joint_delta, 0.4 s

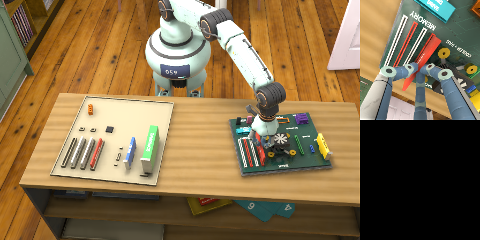R joints -33 65 42 -2 70 -66, 581 381 77, 0 1 -100, -17 99 1, 0, tips 0 -12 145, 3 4 145, -6 5 143. Torso joints 320. Base. Camera 1472 191 1176, -67 -9 -74, -9 100 -4

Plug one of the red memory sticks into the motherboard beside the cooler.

R504506515512474484555t500539467i460475443m539476450 B500500500
